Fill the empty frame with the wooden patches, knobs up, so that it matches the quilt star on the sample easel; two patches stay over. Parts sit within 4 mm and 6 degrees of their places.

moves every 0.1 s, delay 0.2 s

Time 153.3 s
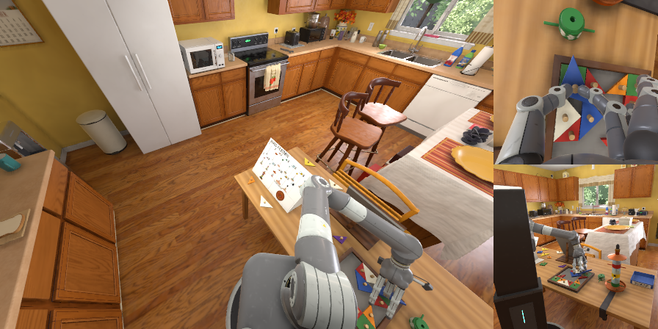C548 R660737269509589456419481444008t500482675i530611667m500513677r470611667e571650347

R470497496511513502500i500492504r500491504
R460499494514517502500e510474502
R453500493516519501500r500495502e512473500
R451500493517520500500i500496501e514475498
R456500494516519499500
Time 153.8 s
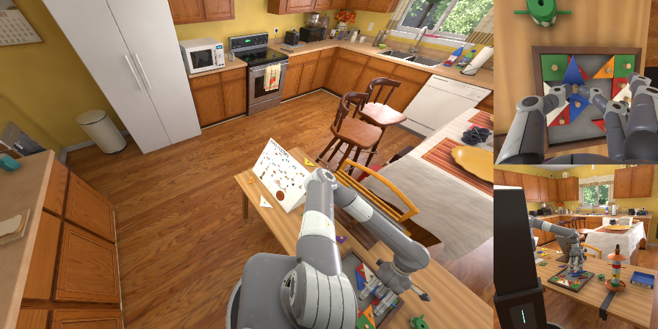C548 R646733268500595470410487458008t500482675i530598675m500513677r470597675e574639349

R464502495513515499500
R475503496509510500500
R487503498505505500500
R494503499502502500500
hold
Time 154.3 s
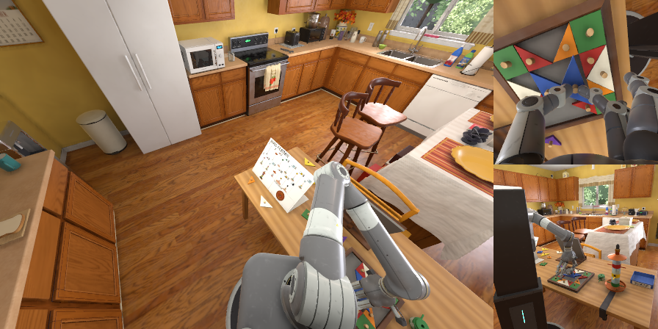C548 R625734265498600496401497485008t500483675i530594676m500513677r470595676e581629347

hold
hold
R500507500501501500500
R500513500501502500500
R500512500
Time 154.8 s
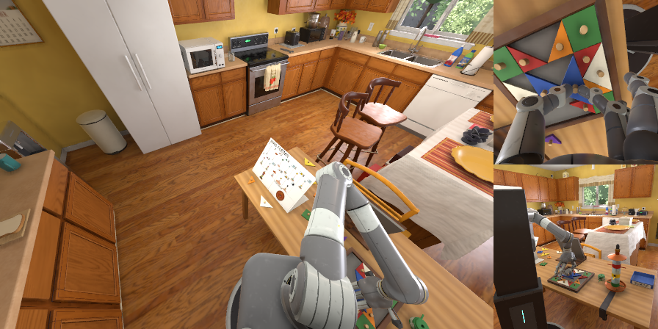C548 R624735265498600498401498487008t500482675i530594676m500513677r470595676e582629347

R500508500
R500507501500500499500
R500507500
R500506500
R500504500
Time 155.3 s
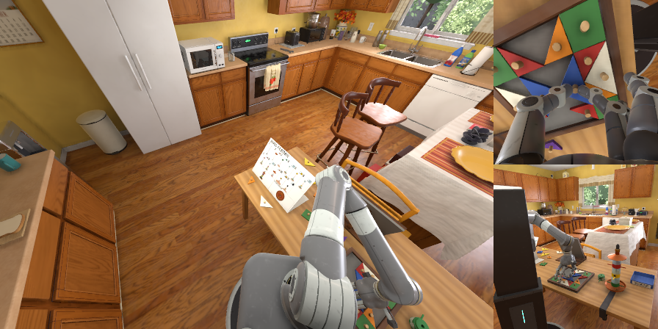C548 R624741266498600499401498488008t500483675i530594676m500513677r470595676e582633346

R500502500
hold
hold
Rt500505498m500493497
Rt500499500m500499500
Rt500498500m500501500
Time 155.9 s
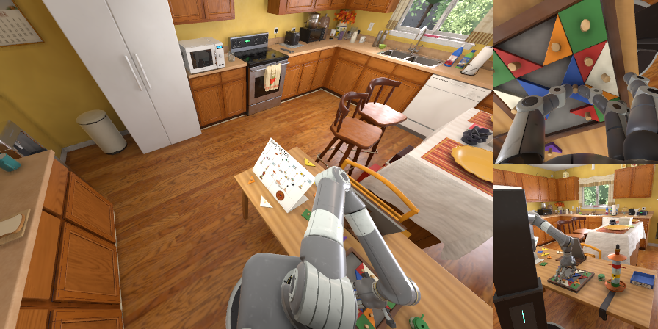C548 R624743265499600499401498488007t500483675i530594676m500513677r470595676e582634346

Rt500497500m500502500
Rm500502500
Rt500498500i500502499m500503500r500502499
Rt500498500i500504498r500504498
hold
R500498500t500496500m500503500
R500493500
R500487501t500498500i500510495r500510495
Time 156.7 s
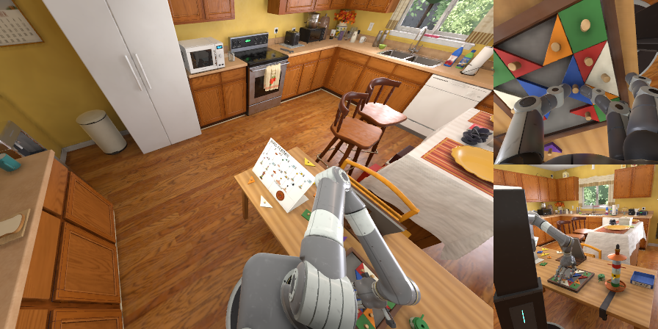C548 R624743265499600499401498488016t500479675i530597675m500518678r470598675e582634346

R500482503i500514492m500502500r500518490e496487503
R499482512501498500500t500500501i500519488r500519488e490486505
R500486526501497500500i500516489r500514490
R498492540501496501500i500513491r500509492
R497497553502494501500i500508494r500506495
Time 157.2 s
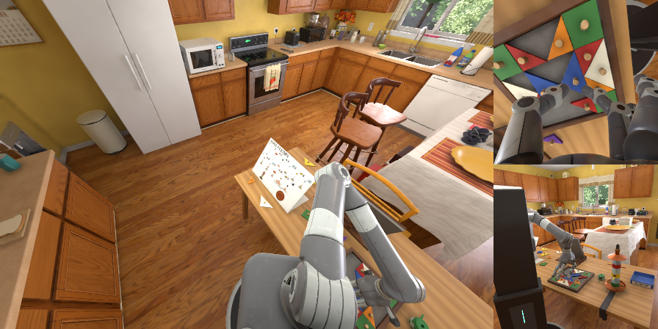C548 R624736267499600499401499488021t500476675i530608669m500521678r470612667e580629348

R494500561502493501500r500503497e453489513
R492500565502493501500r500505496
R489500565502493501500r500503497
R487500564502493502500e455492505
R484500564503493502500
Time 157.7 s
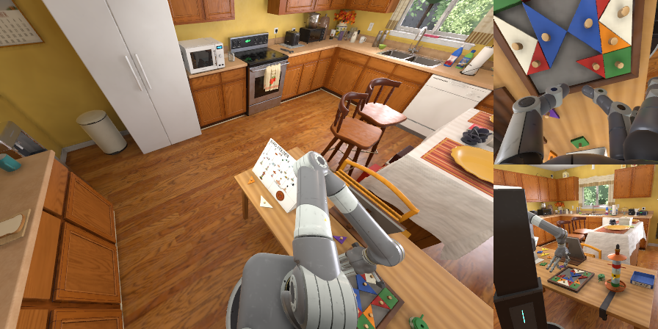C548 R622734297497600502403498476022t500476676i530624657m500522678r470623659e557622355

R481500563503493501500
R479500562503493501500
R476500562503493502500e466496497
R475501560502493502500
R473502558502493501500
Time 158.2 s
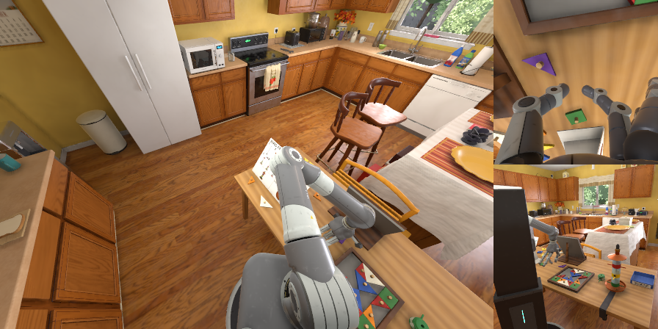C548 R613733329495600505406497465022t500476676i530624657m500522678r470625657e534617356

R474504550502494501500
R478508539502495501500
R485510527502497501500
R492509515501498501500
R497506505
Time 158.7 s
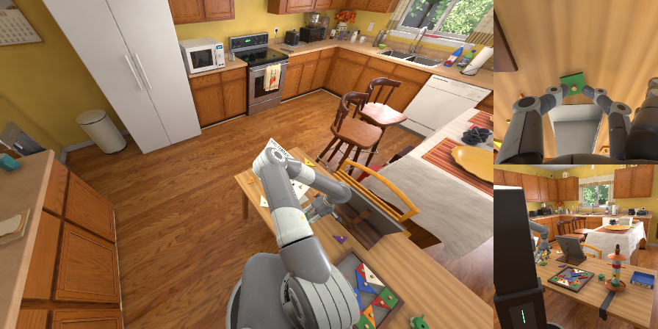C548 R599735361491599507412495453022t500476676i530624657m500522678r470625657e520617354

hold
R500500500501500500500
hold
hold
R500507500e498508500
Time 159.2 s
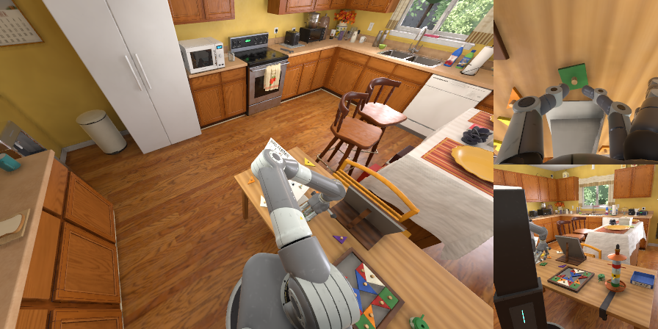C548 R596738365490599508413495451022t500476676i530624657m500522678r470625657e519618354

R500513500
R500514500
R500511499t500504500m500497500
R500507499t500505500m500496500
R500504500t500505500
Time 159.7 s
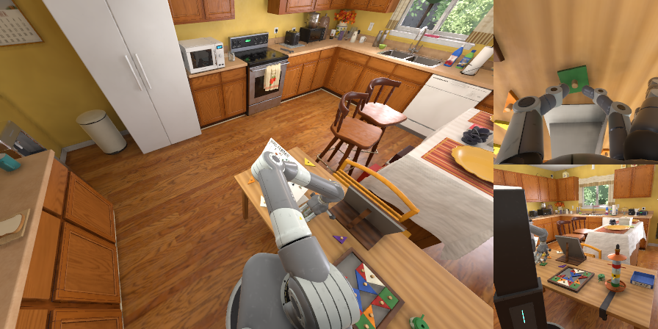C548 R596742365490599508413495451022t500476676i530624657m500522678r470625657e519622354

Rt500505500m500496500
Rt500505500m500496500
Rt500505500m500496500
Rt500501500m500500501
Rt500504498i500499501m500494498r500498502
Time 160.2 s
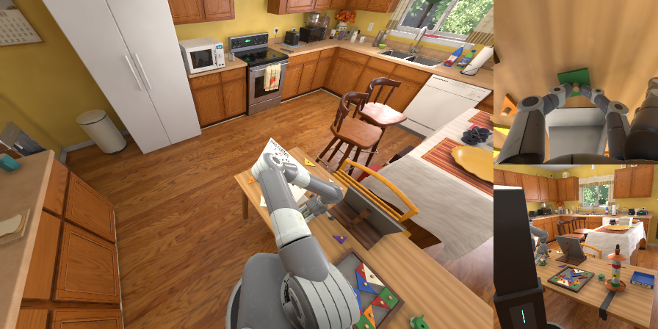C548 R596745365490599508413495451012t500482676i530624657m500517678r470625657e519624354

Rt500507497i500493506m500488495r500493506
Rt500510496m500483493r500493506
Ri500492506m500485493r500492506e508489501
Rt500510496i500492506m500484494r500492506e516477503
Ri500492506r500492506e518473502
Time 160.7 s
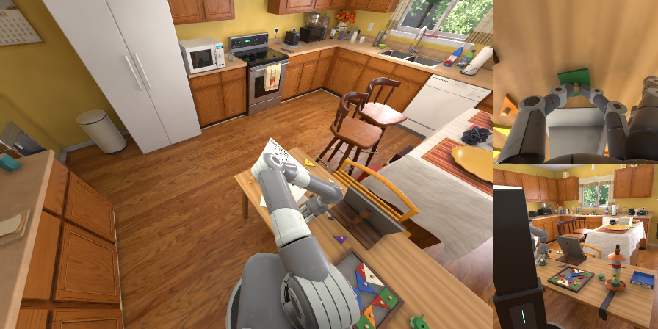C548 R596745365490599508413495451008t500484676i530618662m500515678r470619662e519624354

Ri500492505r500492505e519474501
Ri500492505r500492505e519475500
Ri500492505m500484493r500492505e522477500
R501500500i500492505r500492505e523479499
Ri500492504r500492504e523477497
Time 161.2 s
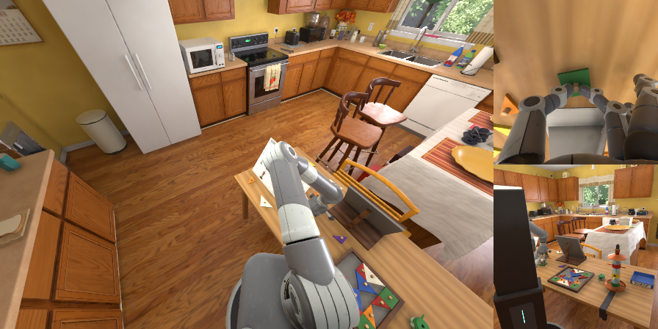C548 R596745365490599508413496451007t500484675i530606670m500515678r470607670e529610355

Re524478496
R500499500e522481496
R500494500i500496501r500496501e518480495
R500487500e509480494
R500477500500499500500
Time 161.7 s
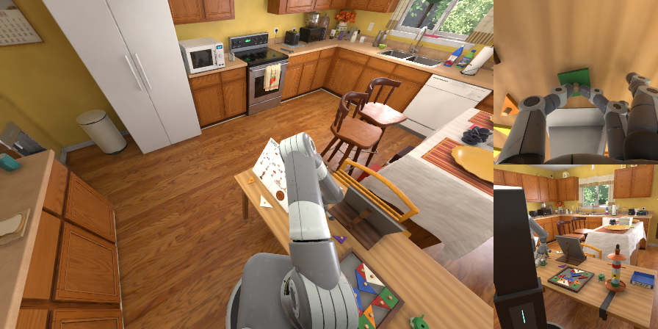C548 R596744365490599508413496451007t500484675i530597675m500515678r470598675e542599353

R501469499500498500500
R503466496500492500500
R507469493500485500500
R511477488499475501500
R513487484499466501500
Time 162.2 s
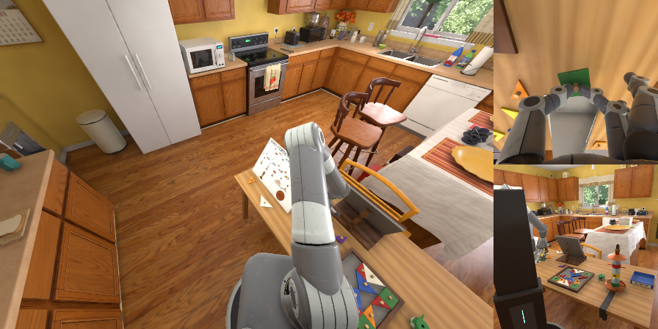C548 R597729364490599508418496443007t500484675i530594676m500515678r470594676e543585348

R515495480500461500500
R514498478500459500500
R512500476499459500500
R510500476499459500500
R508500475500458501500
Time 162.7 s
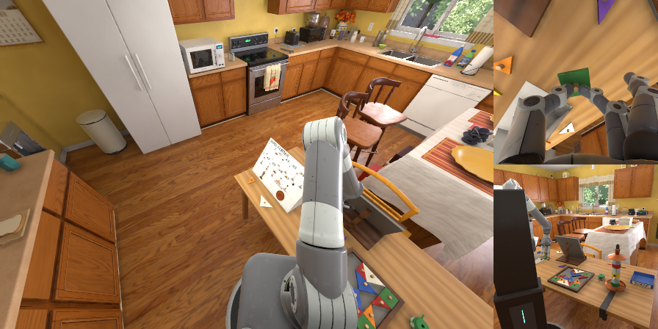C548 R604724355487599500465496406007t500484675i530594676m500515678r470594676e553577344

R508500475500458501500
R508500475500458500500
R507499475500458500500
R506499475500459500500
R506500474500459500500
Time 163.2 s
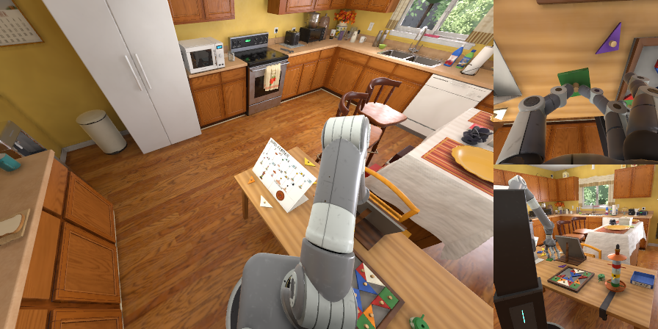C548 R609724340492599490551496414007t500484675i530594676m500515678r470594676e564572338

R507500474499458499500
R508500475499458499500
R508500475500459500500
R509499474500459501500
R511499474500459500500
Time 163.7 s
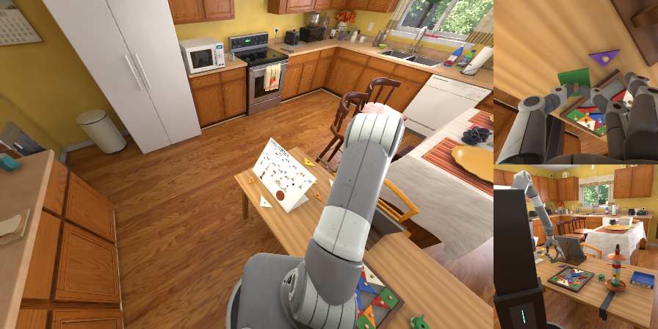C548 R613724325502599487597495478007t500484675i530594676m500515678r470594676e573565330

R512500476500459500500
R513500477500459500500
R516500478500459500500
R518500480500459500500
R520500482500459500500
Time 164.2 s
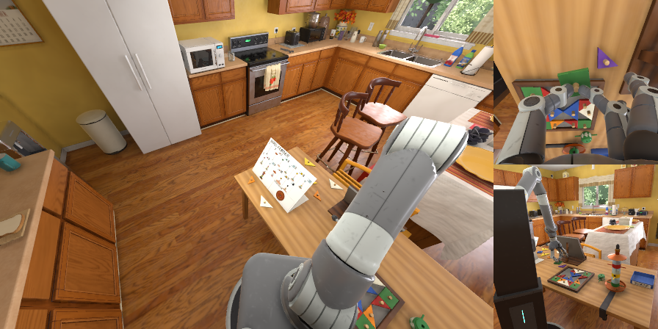C548 R620724312510599493583495555007t500484675i530594676m500515678r470594676e588560316

R522499483500458500500
R524500485500458500500
R524503488500461500500
R523508491500463500500
R520513494500469500500
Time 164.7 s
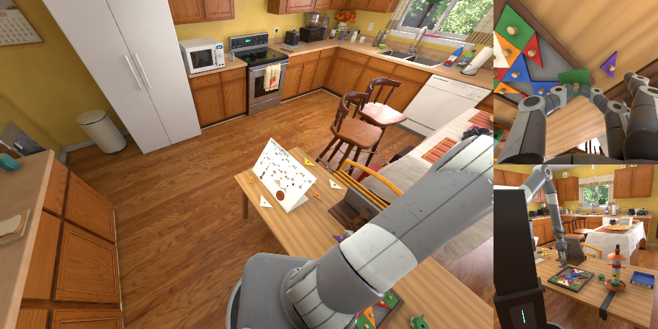C548 R632725303513599502518496598007t500484675i530594676m500515678r470594676e602559299

R514519495500477500500
R508518497501487500500
R503514500501495500500
R501508500
hold
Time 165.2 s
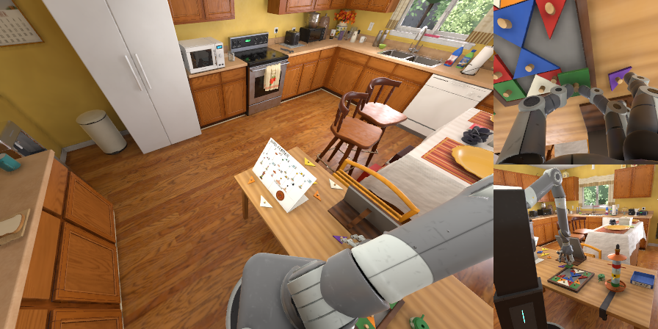C548 R640733301510599508473495596007t500484675i530594676m500515678r470594676e615567287

hold
hold
R500506500500498500500
R500513501500497500500
R500513501
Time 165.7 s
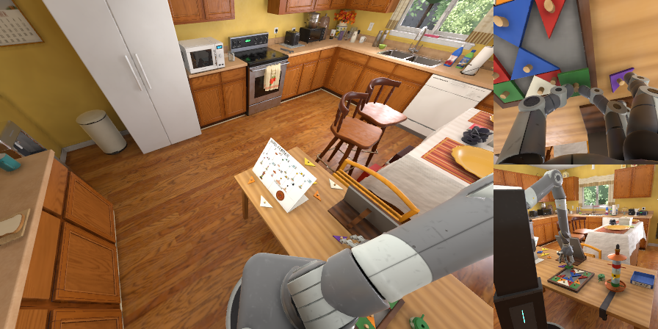C548 R640734301510599508473495596007t500484675i530594676m500515678r470594676e616569288

R500509500
R500506500
R499506500
R500506500
R500505500
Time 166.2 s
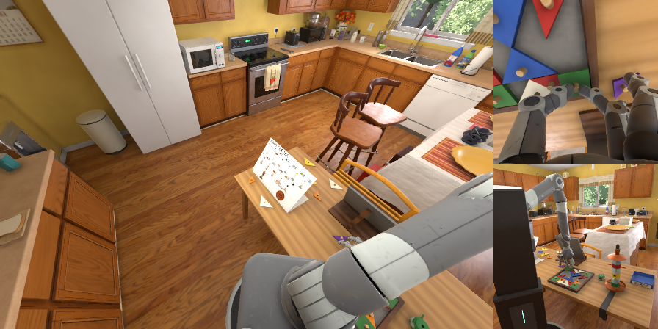C548 R640740301510599508471495595007t500484675i530594676m500515678r470594676e618574290

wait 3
Rt500505499m500491497
Rt500499500m500499500
Rt500499500m500502500
Rt500497500m500503500
Rt500497500m500504500
Rt500496500i500502499m500503500r500502499
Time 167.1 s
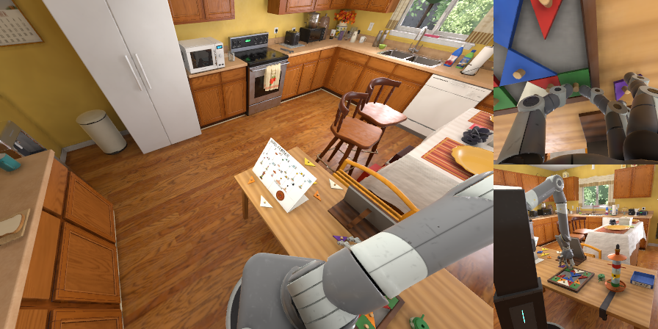C548 R640742301510599508470495595011t500483676i530594676m500517678r470594676e619575292

Rt500496500i500504498m500501500r500504498
hold
R500497500t500495500i500512494m500502500r500512494
R500492500t500494500i500518490r500518490
R500482500t500497500
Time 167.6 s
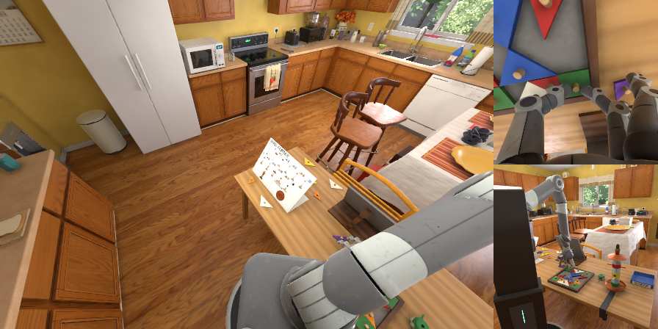C548 R640742301510599508470495595017t500479676i530597675m500520678r470597674e619575292

R500471500i500516489r500516489
R500461500t500501500m500501500
R500453500i500509493r500508493
R499447501r500504496
R498443503r500503498
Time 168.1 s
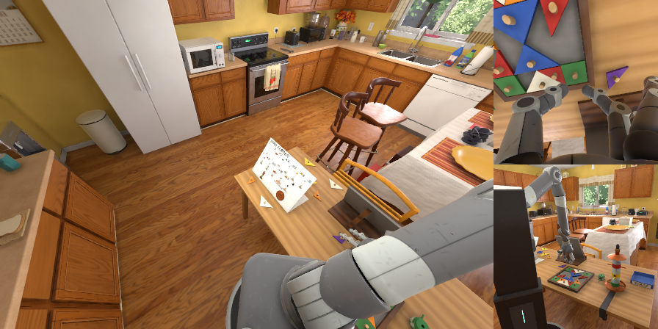C548 R640729301510599508470495595023t500475676i530620661m500522678r470620661e614564285

R492440509500503501500
R484440519500506501500i500501499
R478443530500509502500
R473448539500511503500
R472453545500513503500
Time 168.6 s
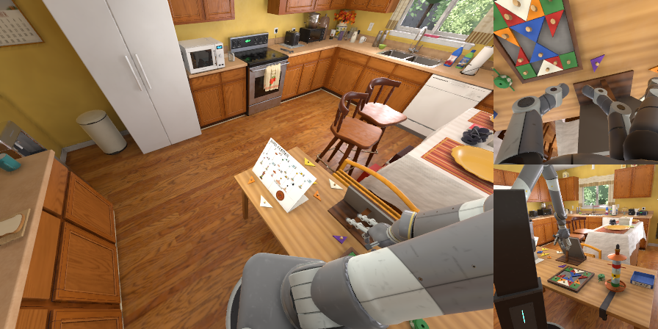C548 R635695307511599507476495597023t500476676i530624657m500522678r470625657e594542269

R472457549500514503500
R474462554500514503500
R476470559500515503500
R481485563500516503500
R485505565501516503500e523516533
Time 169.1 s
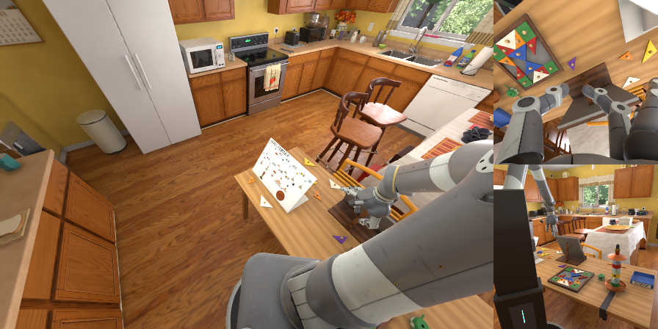C548 R621671333509599505502495600023t500476676i530625657m500522678r470625657e573532273

R490522564501515503500
R496534561502514502500
R500541558502513501500
R503545555502513501500
R507547553502512501500
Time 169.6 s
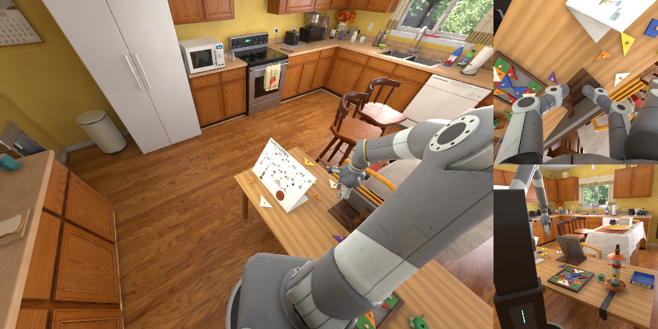C548 R614677364505600503529496596023t500476676i530625657m500522678r470625657e583543293

R510549551503512501500
R511552546503511500500
R512556538503509500500
R510557528502507500500
R506555516502504499500e510545521
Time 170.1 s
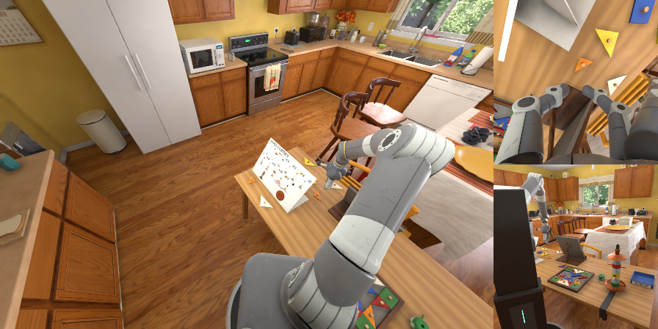C548 R619706395503600503552496585023t500476676i530625657m500522678r470625657e592568320

R503550506e508536513
R502543501
R502533500
R501522500
R500512499501500500500
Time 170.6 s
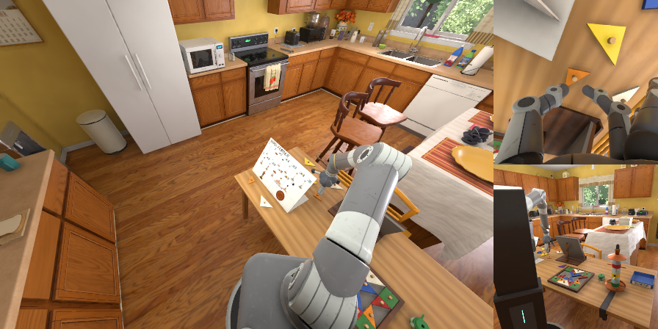C548 R621733401503600504557495582023t500476676i530625657m500522678r470625657e597592332

R500505499
hold
hold
hold
R500506500
R500513500
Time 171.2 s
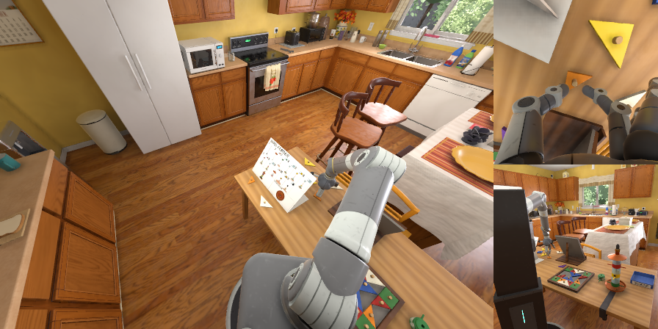C548 R621738401503600504557494582023t500476676i530625657m500522678r470625657e597597333

R500514499501500500500
R501511500t500504500m500495500
R501507499t500505500
R500504500m500494500
Rt500505500m500494500
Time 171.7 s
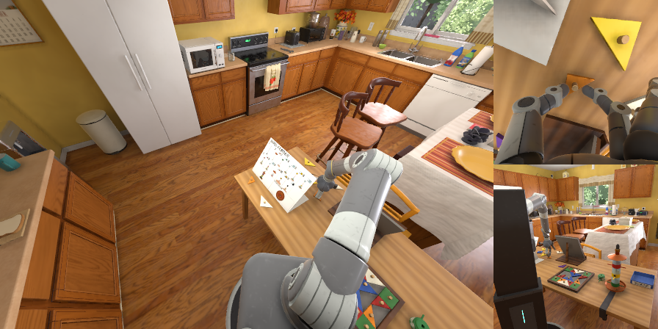C548 R621743401503600505557494582023t500476676i530625657m500522678r470625657e598601334

R500500500t500505500m500494500
Rt500502500m500494500
Rt500503499i500499501m500494497
Rt500505497i500493506m500490495r500496503
Rt500506497m500490495r500493506
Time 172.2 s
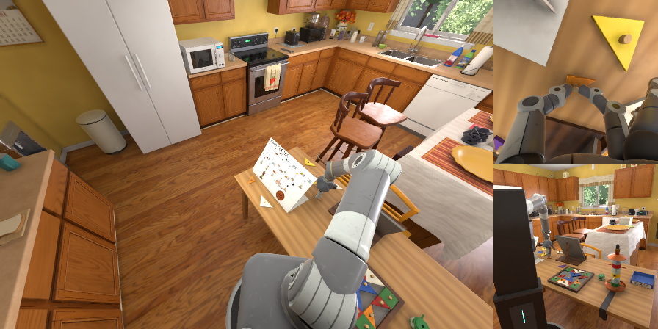C548 R621744401503600505557494582010t500482676i530625657m500515679r470625657e598602335

R500499500t500509497i500492506m500487495r500493506
R500493500t500510497i500492506m500487495r500492506
R500484500i500492506m500485495r500492506
R500472500t500510496i500492505m500484493r500492506
R499462499t500511496i500492505m500483493r500492505
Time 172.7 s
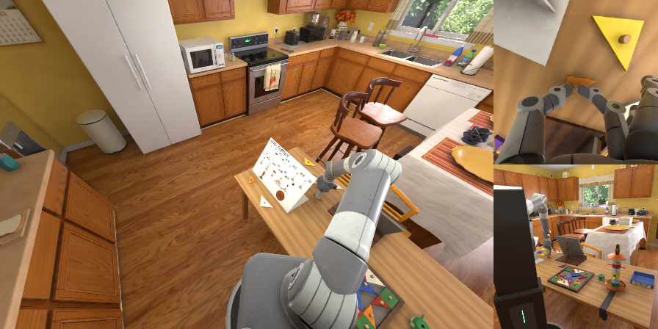C548 R621743401503600505557494582008t500482675i530616664m500513678r470617664e598601334

R500454497499499500500i500492505r500493504
R500449492499497500500i500492505
R502448479499492500500i500492505r500494503
R503449464499486501500i500494503r500493504e507453462
R504455450499479501500e511454452
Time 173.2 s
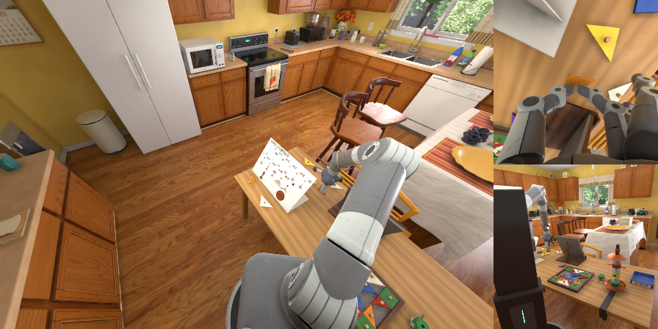C548 R621722399504600506555493583007t500483676i530603672m500513678r470605671e596583328

R504463441499472501500r500495502
R501475435499465501500i500498501
R500485432499460501500
R501494432499457501500i500497501r500498501
R502499434499456501500
